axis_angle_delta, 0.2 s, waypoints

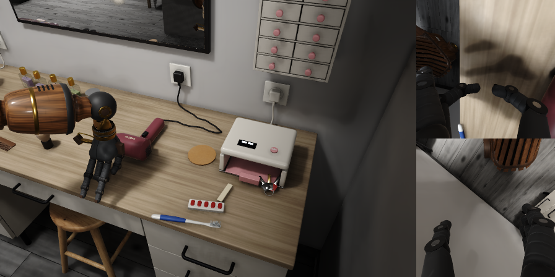R 348 -237 786, 0 0 -100, 0 100 0, 126, tips 0 -75 145, 23 74 147, 0 74 147, -23 74 147. L 363 610 807, -13 -11 -98, 66 73 -17, 19, tips 0 20 129, 23 -95 135, 0 -17 131, -23 -95 135. Camera 380 -65 1492, 30 69 -66, 91 -41 0

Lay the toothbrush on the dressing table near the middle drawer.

right position: 0.0 0.0 0.0
left position: 2.0 -3.4 1.5; rotation: 0.39 -0.56 0.73 2.0; gripper: 3.6; thumb: 0.0 0.8 0.1; index: 0.0 -0.7 -0.6; middle: 0.0 -0.9 0.0; ring: 0.0 -0.7 -0.6
